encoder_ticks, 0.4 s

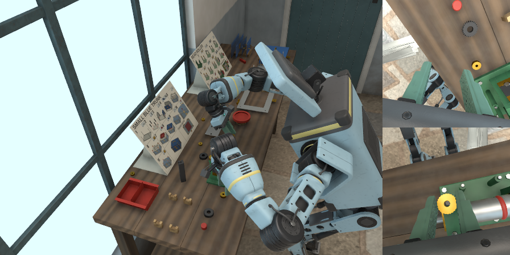R joints 135 -5 -89 60 -49 107 -108, 443 73 178, -52 0 -85, 0 100 0, 26. L joints 148 80 -87 120 108 -112 -90, 379 401 201, -1 0 -100, 72 -70 -1, 42. Torso joints 319. Base. Camera 159 1113 1083, 33 -71 -62, -93 -37 -7
3582,1992,1032,2734,1486,3268,819,26,3729,2961,1057,3417,3282,778,1020,42,319,0,0,2048

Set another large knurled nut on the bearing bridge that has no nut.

3575,1997,1030,2746,1482,3260,822,16,3729,2961,1057,3417,3282,778,1020,42,319,0,0,2048
